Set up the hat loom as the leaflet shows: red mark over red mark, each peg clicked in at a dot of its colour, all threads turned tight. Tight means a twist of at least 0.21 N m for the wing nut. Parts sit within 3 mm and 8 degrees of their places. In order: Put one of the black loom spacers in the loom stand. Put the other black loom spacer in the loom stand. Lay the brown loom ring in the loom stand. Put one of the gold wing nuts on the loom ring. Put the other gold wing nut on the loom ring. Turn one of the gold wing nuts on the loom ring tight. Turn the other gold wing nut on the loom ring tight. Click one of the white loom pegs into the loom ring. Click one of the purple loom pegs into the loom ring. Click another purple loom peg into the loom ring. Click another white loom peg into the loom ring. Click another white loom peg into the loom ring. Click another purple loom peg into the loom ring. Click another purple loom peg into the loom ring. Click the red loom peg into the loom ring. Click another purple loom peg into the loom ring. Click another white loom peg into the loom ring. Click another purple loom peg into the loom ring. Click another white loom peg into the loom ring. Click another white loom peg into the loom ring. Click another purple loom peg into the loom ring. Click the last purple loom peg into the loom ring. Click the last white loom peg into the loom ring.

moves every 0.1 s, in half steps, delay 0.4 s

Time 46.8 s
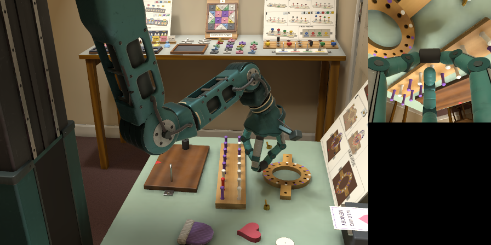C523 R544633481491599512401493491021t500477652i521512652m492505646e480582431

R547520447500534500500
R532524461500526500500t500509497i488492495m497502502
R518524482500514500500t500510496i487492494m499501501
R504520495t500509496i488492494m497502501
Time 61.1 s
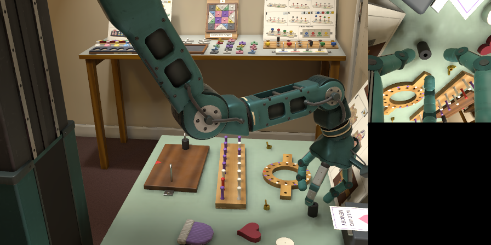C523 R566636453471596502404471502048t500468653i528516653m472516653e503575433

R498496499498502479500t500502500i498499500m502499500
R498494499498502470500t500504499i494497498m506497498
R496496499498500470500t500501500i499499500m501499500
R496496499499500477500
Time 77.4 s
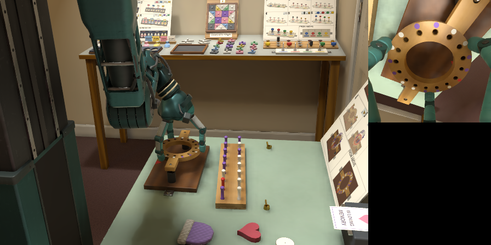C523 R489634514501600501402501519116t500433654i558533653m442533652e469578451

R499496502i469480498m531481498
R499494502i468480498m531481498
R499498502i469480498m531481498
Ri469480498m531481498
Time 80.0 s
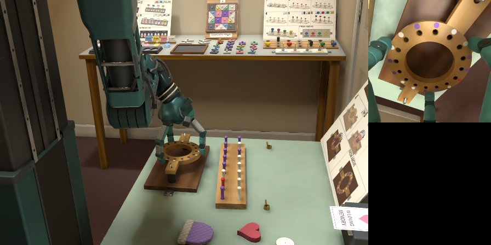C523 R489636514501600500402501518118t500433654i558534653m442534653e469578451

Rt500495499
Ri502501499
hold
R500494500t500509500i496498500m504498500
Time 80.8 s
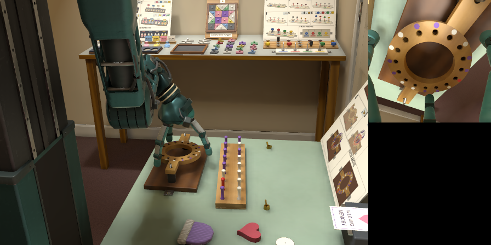C523 R489636514501600500402501518147t500417653i572542652m428542653e469578451

R529468471t500504500i490494500m510494500
R541476460500496500500t500505500i490494500m510494500
R545490453498496499500t500506500i490494500m510494500
R547500453498496499500t500508500i490494500m510494500
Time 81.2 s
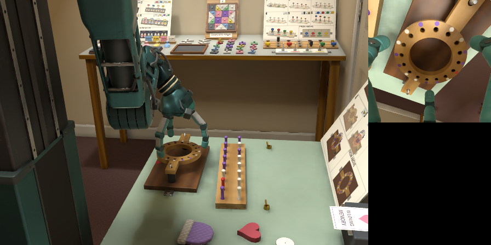C523 R491628513501600500401501517119t500431653i559534653m441534653e469579450

R546506455500494500500t500508500i490494500m510494500
R547510453t500509500i490494496m510494497
R545512453500496500500t500509499i490494491m510494492
R547510453500496500500t500509499i490494487m510494488
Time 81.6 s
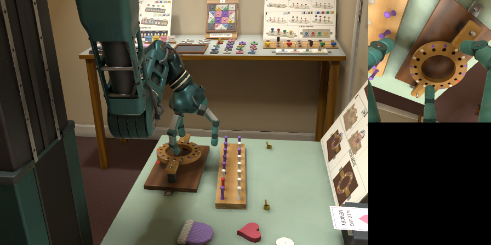C523 R501626502501600500401501513093t500440653i545526653m455526653e471581442

R547510453500496500500t500509499i489494488m511494487
R547512453499496498500t500512493i490494492m510494491
R545512453499494498500t500511490i491495497m509495496
R545510455t500511487m508495499
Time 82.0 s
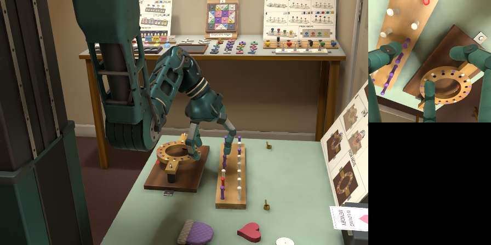C523 R512628492500600500400500510064t500451652i531518642m468518643e471583433

R547510453500496500500t500511490i495497499m505497499
R547510453500496500500t500510494m503498499
R545512453500496500500t500508498i498499500m502499500
R546512455501496498500t500506500
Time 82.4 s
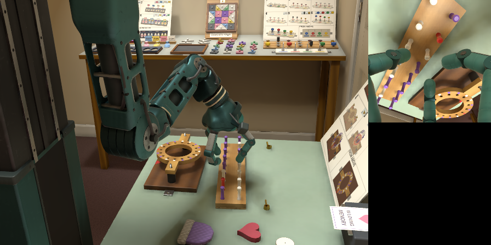C523 R522630482500600500400500506038t500466640i521512637m479512637e471583427

R546514455501494498500t500505500
R545518455t500503499i499499499m501499499
R540520457498496499500t500504498i496498497m504498497
R535524465498496499500t500501500i499500500m499500500
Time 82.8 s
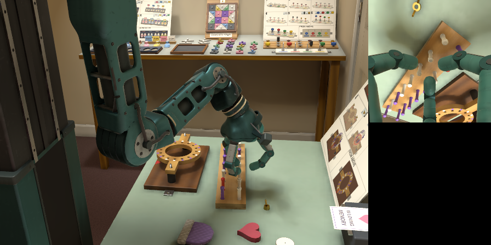C523 R531633473500600500400500503029t500475637i519511637m481511637e470583424

R526524474m499501501
R515524484501498498500
R509518492
R503512497
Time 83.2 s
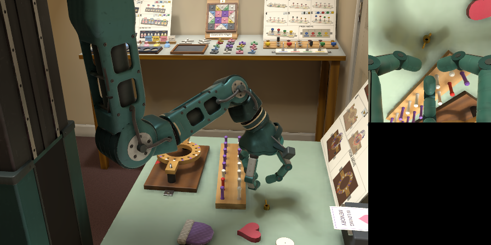C523 R540637464500600500400500500022t500480635i517510635m484509635e470583424

hold
hold
hold
R498514499
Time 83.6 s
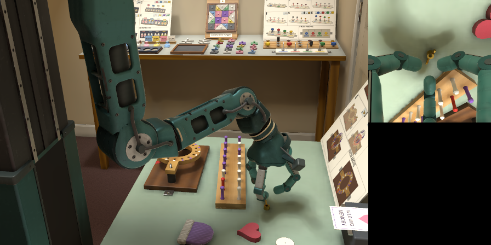C523 R542641461500600500400500499025t500479636i518510636m482511636e470583423

R496530499
R496540499500498500500
R496542499
R498532499500500500500
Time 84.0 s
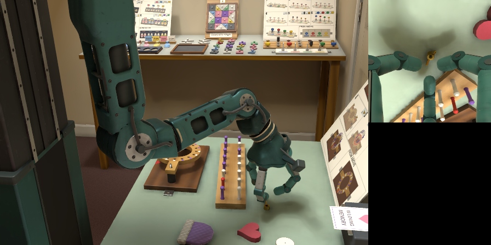C523 R542642461500600500400500499025t500479636i518510636m482511636e470583423

R500520500
hold
hold
Rt500502500i498499500m502499500
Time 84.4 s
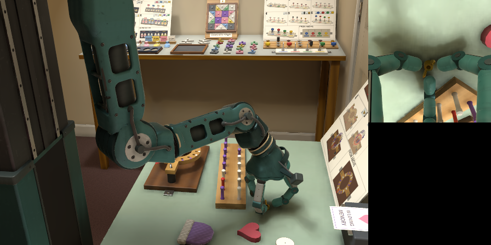C523 R541651461500600500400500498025t500479636i518510636m482511636e470583423

Rt500505500i496498500m504498500
hold
Rt500504501i496498501m504498501
Rt500503501i496498501m504498501
Rt500503501i496498501m504498501
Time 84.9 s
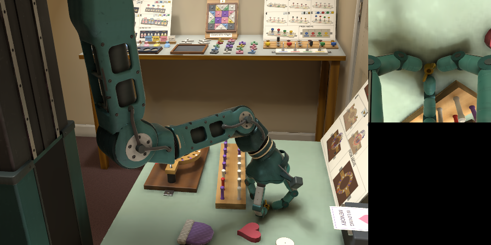C523 R541651461500600500400500498021t500481636i516509636m483510636e470583423

Rt500498500i501500500m504497500
Rm505497500
Rm503499500
Rt500504499i496498499m501499499
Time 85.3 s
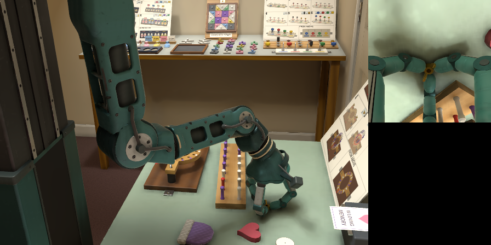C523 R541651461501600500400501498012t500485637i512507637m487507637e470583423

Rt500506498i493496497m502499498
Rt500507497i491494495m504498496
Ri493495495
R498498499
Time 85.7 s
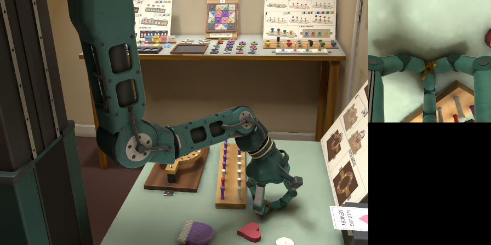C523 R541651461500600500400500498012t500483636i513508636m491505636e470583423

R498490499i494495496
R500480500i495496497m503498498
R498472501500498500500t500504498i496496498m502498499
R492454514500492500500i496496497
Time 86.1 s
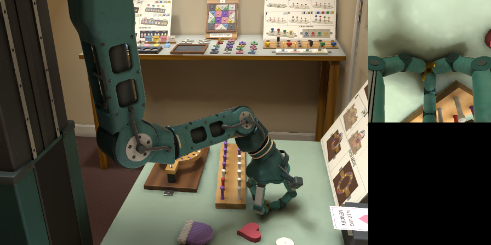C523 R541651461500600500400500498009t500485636i511507636m490506636e470583423

R480438534500484500500i496496497
R463436562500476500500i495496496
R448442585499472502500t500505497i495495496m504498497
R443448594499472502500t500506496i494495495
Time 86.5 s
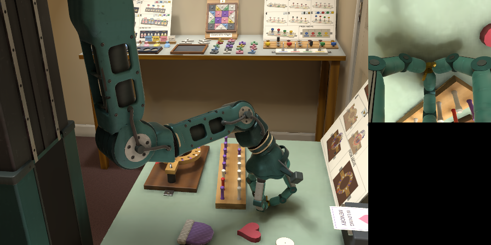C523 R541646461500600500400500497010t500485636i512507637m490506636e469583423

R440450597499470502500i494495495m505497496
R440450597501470502500i494495495m504497497
R440448597501470502500i494494496m504497497
R440448597502472501500i494494496m504497497
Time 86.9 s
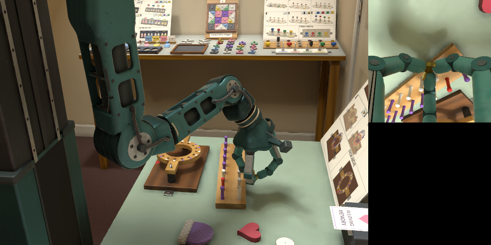C523 R532633476501600500402501479010t500485637i511507636m490506636e470583425

R440450597500472500500i494494496m504497497
R440450597499470502500i494494495m504497497
R440448597501470502500i494494495m504497497
R441450595501472502500t500505497i495495495m503497498
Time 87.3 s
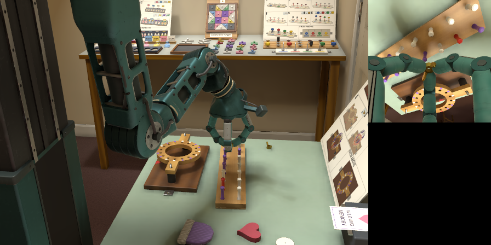C523 R519622497501600500409501458009t500485636i511507636m490506636e474582435

R444452592499474502500t500504498i496495497m502498499
R452458580500476500500i496495497m502498499
R460464565502480501500i496495497m502498499
R469474547502486501500t500505497i496495496m502498498
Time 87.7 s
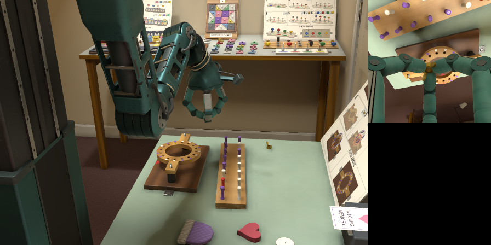C523 R506611518501600500421500439009t500485636i511507636m490506636e475578451

R480482532502490501500i496495496m502498498
R489492516i496495496m502498498
Ri496495497m502498499
Ri496495497m502498499
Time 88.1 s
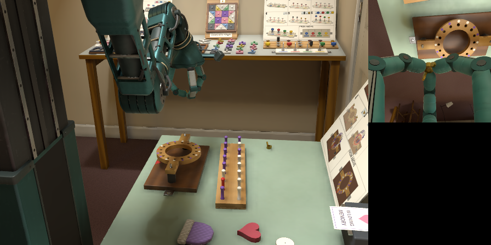C523 R496602535501600500432500427010t500485637i511507636m490506636e474572464

Ri496495497m501498499
Ri496495496m502498498
Ri496495496m502498498
R501502498i496495496m502498498
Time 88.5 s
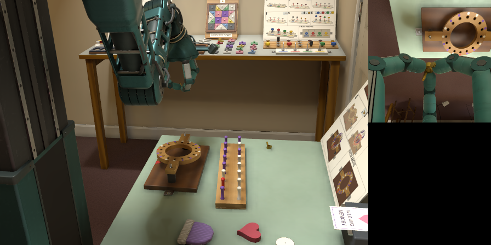C523 R494601538500600500434500425010t500485637i511507636m490506636e474571465

R501512498i496495497m501498499e502514501
R500528500i496495497m501498499e501530502
R500542500i496495497m501498499e502540501
R502552501i496495497m502498499e501542498
